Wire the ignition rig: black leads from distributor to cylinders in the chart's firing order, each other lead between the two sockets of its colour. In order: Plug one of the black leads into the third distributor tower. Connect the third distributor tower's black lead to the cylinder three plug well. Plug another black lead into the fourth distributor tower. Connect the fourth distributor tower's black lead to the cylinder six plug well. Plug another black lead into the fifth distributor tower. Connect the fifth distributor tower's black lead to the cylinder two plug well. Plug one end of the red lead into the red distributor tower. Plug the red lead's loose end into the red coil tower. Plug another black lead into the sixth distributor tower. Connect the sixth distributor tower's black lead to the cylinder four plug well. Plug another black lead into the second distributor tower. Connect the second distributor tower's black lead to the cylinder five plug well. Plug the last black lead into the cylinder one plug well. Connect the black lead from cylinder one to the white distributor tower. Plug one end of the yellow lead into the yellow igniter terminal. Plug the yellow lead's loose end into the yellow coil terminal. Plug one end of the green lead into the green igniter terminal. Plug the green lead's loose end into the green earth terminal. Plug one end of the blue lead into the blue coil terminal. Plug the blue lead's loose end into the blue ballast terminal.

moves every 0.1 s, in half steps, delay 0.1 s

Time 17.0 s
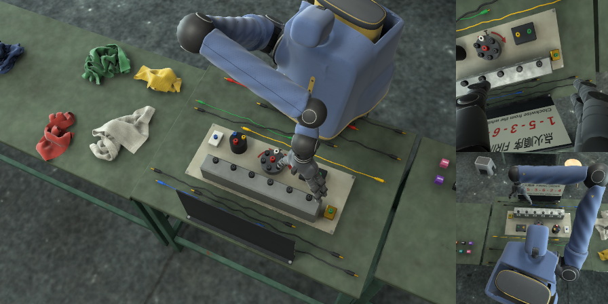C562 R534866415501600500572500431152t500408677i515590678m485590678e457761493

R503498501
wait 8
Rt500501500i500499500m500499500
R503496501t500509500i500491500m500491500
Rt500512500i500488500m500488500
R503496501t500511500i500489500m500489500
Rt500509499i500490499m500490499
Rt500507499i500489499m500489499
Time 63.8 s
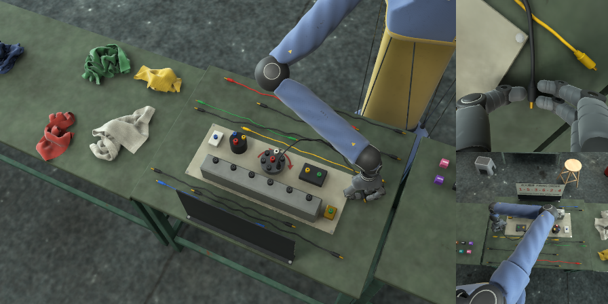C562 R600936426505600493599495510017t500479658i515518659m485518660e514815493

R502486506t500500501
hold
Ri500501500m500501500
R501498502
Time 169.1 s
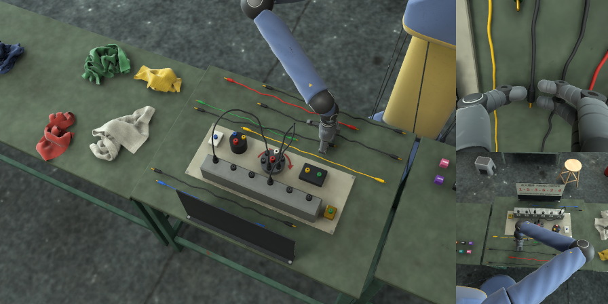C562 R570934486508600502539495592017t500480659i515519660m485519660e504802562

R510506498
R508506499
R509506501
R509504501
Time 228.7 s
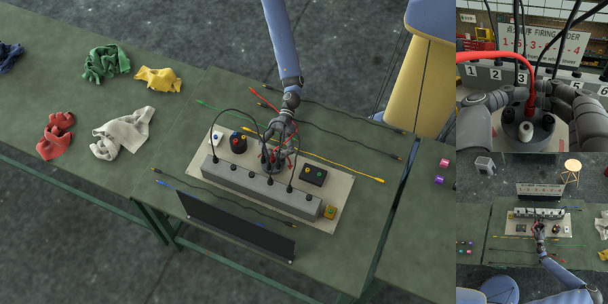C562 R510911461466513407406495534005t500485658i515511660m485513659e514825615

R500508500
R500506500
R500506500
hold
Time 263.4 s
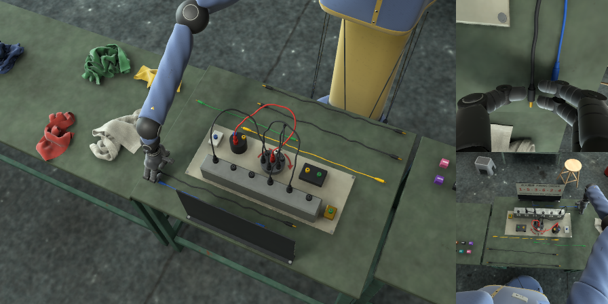C562 R390934460492600498457494410017t500480659i515520660m485519660e447800548

R499502503
R499502503
R498504505
R498504505
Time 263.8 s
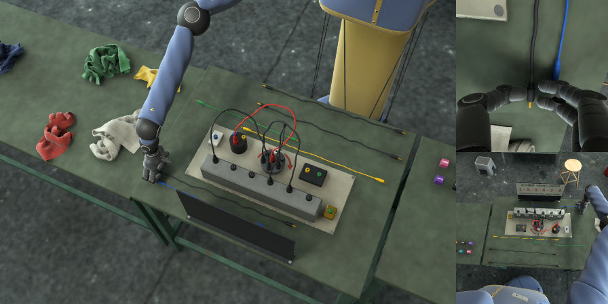C562 R389935460492600498457494410017t500480659i515520660m485519660e447801548

R498504505
R498504505
R505494502
hold
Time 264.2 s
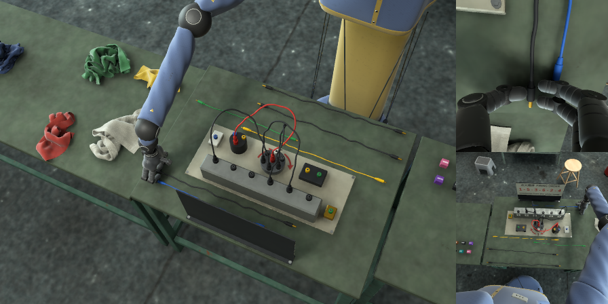C562 R388936460492600497457494410017t500480658i515519660m485519660e448802547

hold
hold
R503496503
hold
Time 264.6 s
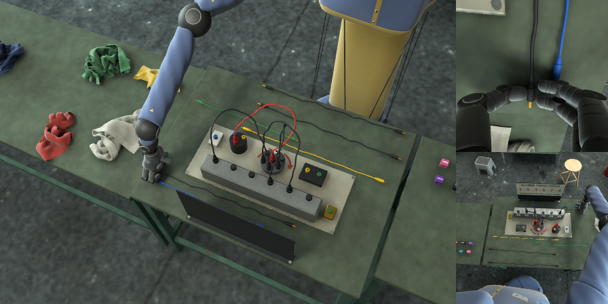C562 R388936460491600498457494410017t500480659i515519660m485519660e448802547

hold
hold
R504498505i500499500
R504500505
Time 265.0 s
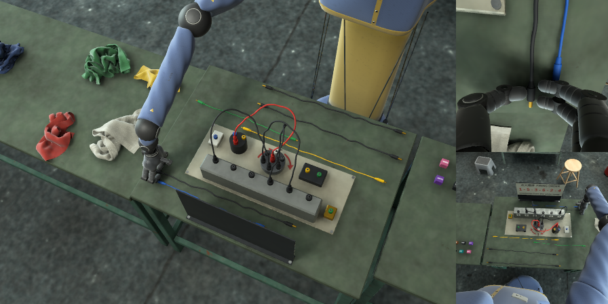C562 R388936460491600497457494410017t500480659i515519660m485519660e448802547

hold
R505498502
hold
Ri500499499
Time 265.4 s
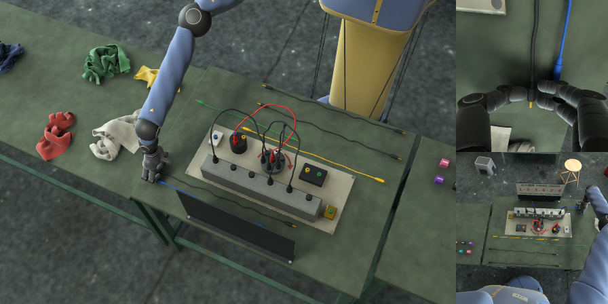C562 R388936460491600498457494410016t500480658i515519660m485519660e448802547

Rt500504500i500495500m500496500
R505496502
Rt500504500m500496500
Rt500499500i500501500m500495500
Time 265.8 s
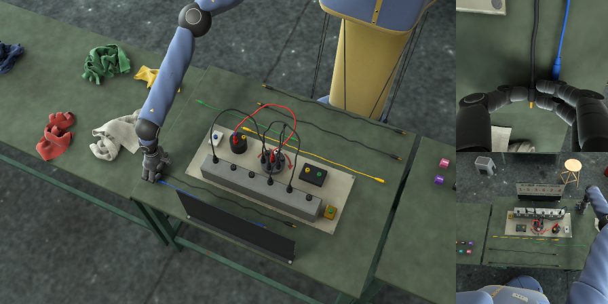C562 R388936460491600498457494410011t500483659i515515660m485517660e448802547

R503496503t500500499i500498499m500499500
Rt500504497i500495497m500497498
Rt500508496i500493497m500496497
Rt500509496i500493497m500495497
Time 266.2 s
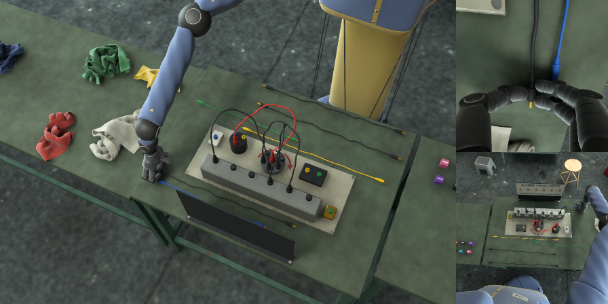C562 R388936460491600498457494410010t500483658i515514660m485515660e448802547

Ri500493497m500494497
hold
hold
Rt500508496i500492497
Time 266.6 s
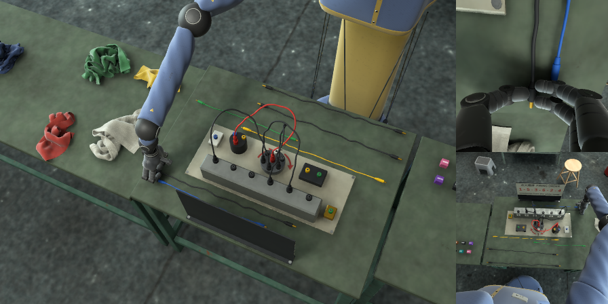C562 R388936460491600497457494410008t500484658i515514660m485515659e448802547

hold
R506494504
R507494506
Rt500506497i500493497m500495498
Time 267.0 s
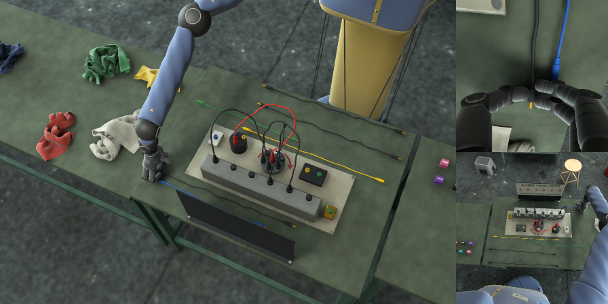C562 R388936461491600498457494410008t500484658i515514660m485515659e447802548

Rt500505497i500494497m500496498
hold
hold
hold
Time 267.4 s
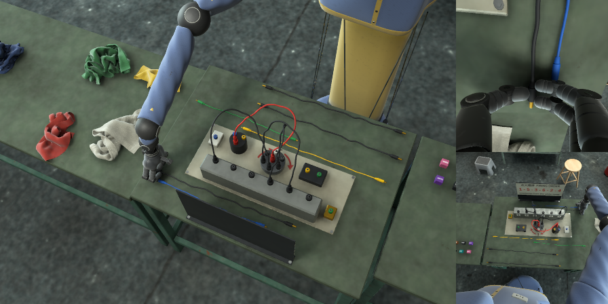C562 R388936461491600498457494410008t500484658i515514660m485515659e447802548

hold
hold
hold
R503476503
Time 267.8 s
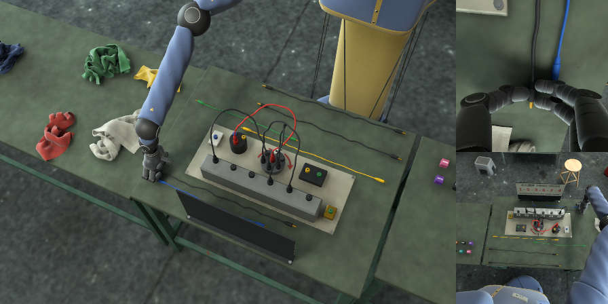C562 R388936461491600498457494410008t500484658i515514660m485515659e447802548

R503452503
R503428501500496500500m500495498
R502410504497492499500t500505498
R501392502490482496500
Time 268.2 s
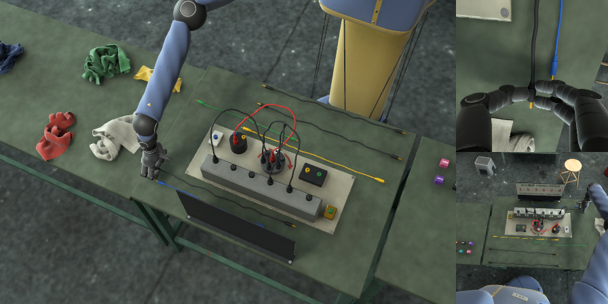C562 R388925460491600497459493409008t500484658i515514660m485515659e441792555

R497382503484474494500t500506497i500493497e459434563
R496376506482468493500t500508496i500492496m500494497e462432568
R500374504482466493500e469442565
R503372507481468495500i500491496m500493497e471444569
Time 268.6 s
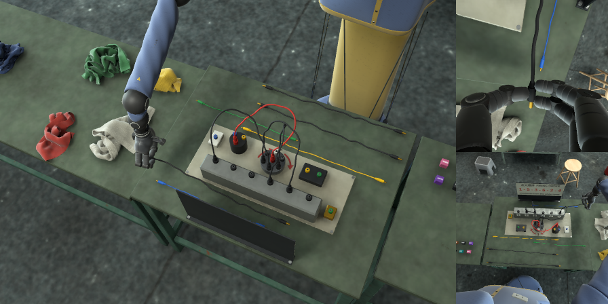C562 R387899461496599484477483404008t500484658i515514660m485514659e431777573

R505372511482470499500t500508496
R506374515484474498500
R509374516486476497500
R508374518487476499500e488454555
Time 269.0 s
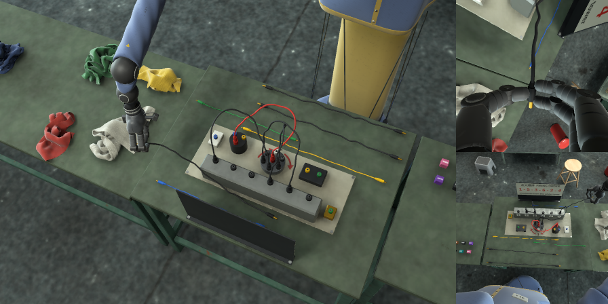C562 R388872463502596471498471404007t500484658i515513661m485514660e426765590

R510374519487478501500e492452553
R513374521487478501500e495458545
R515374524487478501500e496464547
R516376532487480501500e497468554
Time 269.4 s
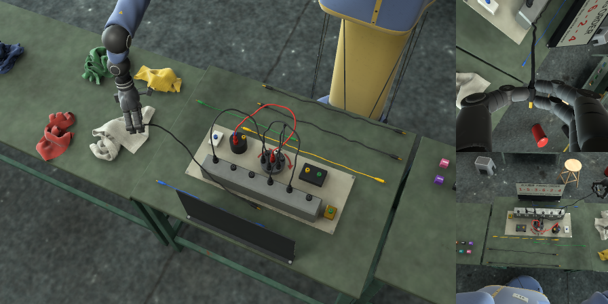C562 R390845467506592462515461409007t500484658i515513661m485514660e424754605

R521380539486480504500e498470562
R527388549486478504500e499476570
R532394560486478504500e500486578
R541410576486478504500e503494594
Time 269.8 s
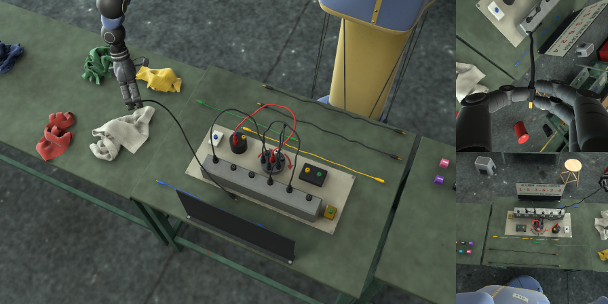C562 R394820477509588453530453417007t500484658i515513661m485514660e424749623

R548426588486478504500
R552444597486480504500
R556460600489482505500
R553472595489484505500
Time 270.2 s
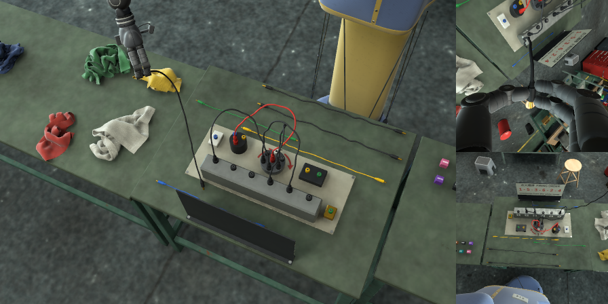C562 R404805496512583446544447428007t500484658i515513661m485514660e426752649

R547476580490486502500
R537482562494488501500
R528488545496492502500
R514494522
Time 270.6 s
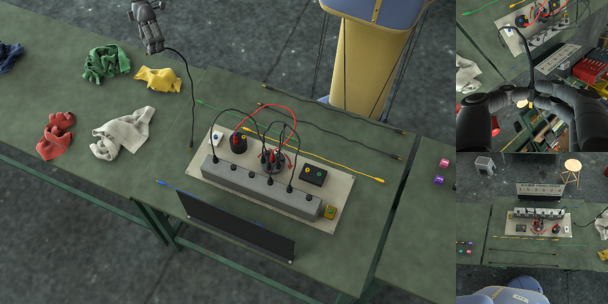C562 R413801513514580441552444436007t500484658i515513661m485514660e430758666

R507496506t500507497i500492495m500495498
Rt500506497i500493495m500496498
hold
R503496503i500494496
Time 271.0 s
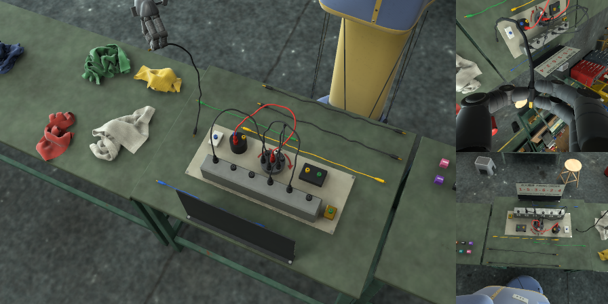C562 R414800514515580441553443437008t500484659i515513660m485514660e431758666

hold
hold
hold
hold
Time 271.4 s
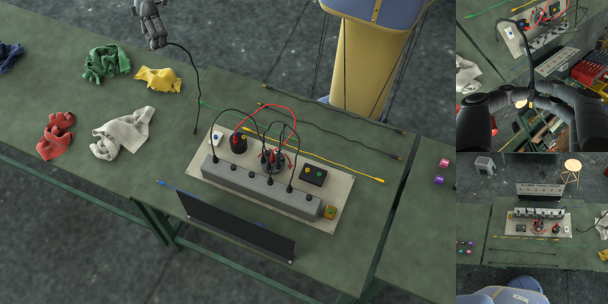C562 R414800514515580441553443437008t500484659i515514660m485514660e431758666

hold
hold
hold
hold
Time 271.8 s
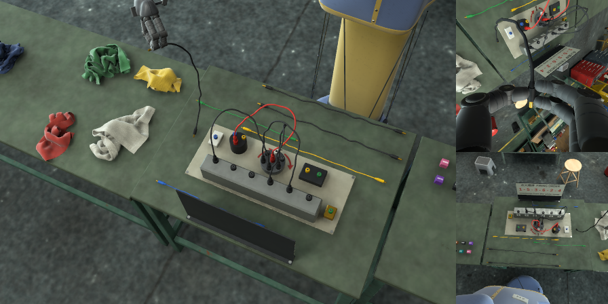C562 R414800514515580441553443436008t500484659i515514660m485514660e431758666

hold
hold
hold
hold
R516508513502500490500
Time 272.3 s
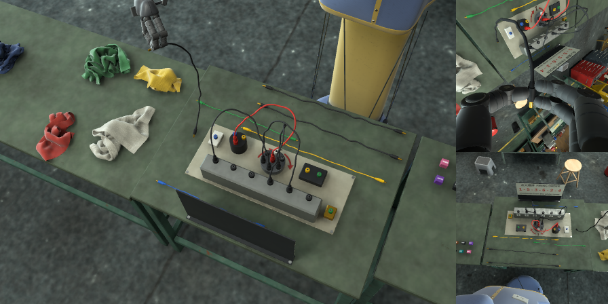C562 R414800514515580441553443436008t500484659i515514660m485514660e431758666

R530522524502502480500
R541538535503504471500
R551548544506504463500i500493496
R561560552509504455500t500507497i500492496m500495498
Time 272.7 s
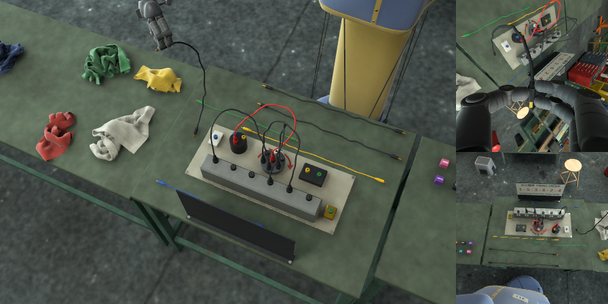C562 R422809521530577443538436433008t500484659i515514660m485514660e433762672

R570570557510504448500t500508496m500494497
R573574560512506445500i500491495
R574576558514506446500t500509495m500493497
R576580552515508448500
